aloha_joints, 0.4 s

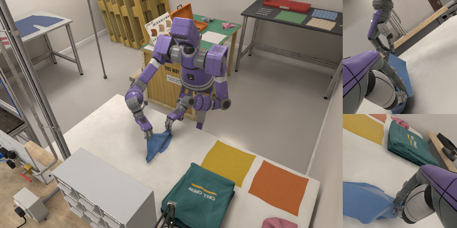R joints 80 20 -37 75 63 -75 -29, 616 -59 903, 2 4 -100, 50 86 5, 0, tips 15 43 123, 21 57 125, 4 55 125, -12 52 122. L joints 27 18 -38 127 -14 -56 29, 452 1 847, 44 -16 -88, -83 30 -47, 0, tips 16 -44 122, 21 -57 125, 4 -54 124, -13 -51 122. Torso joints 414. Base. Camera 1565 534 2067, -68 -31 -67, -40 92 -2
[0.476, 0.310, -0.667, 2.222, -0.236, -0.976, 0.500, 0.00, 0.016, -0.044, 0.122, 0.021, -0.057, 0.125, 0.004, -0.054, 0.124, -0.013, -0.051, 0.122, 1.399, 0.354, -0.650, 1.316, 1.106, -1.314, -0.512, 0.00, 0.015, 0.043, 0.123, 0.021, 0.057, 0.125, 0.004, 0.055, 0.125, -0.012, 0.052, 0.122, 0.414, 0.000, 0.000, 0.000]

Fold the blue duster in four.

[0.556, 0.329, -0.628, 2.277, -0.130, -1.075, 0.465, 0.00, 0.016, -0.052, 0.119, 0.021, -0.049, 0.123, 0.004, -0.053, 0.123, -0.013, -0.051, 0.122, 1.366, 0.432, -0.600, 1.485, 1.048, -1.324, -0.316, 0.00, 0.016, 0.052, 0.119, 0.021, 0.050, 0.123, 0.004, 0.052, 0.124, -0.012, 0.052, 0.122, 0.414, 0.000, 0.000, 0.000]
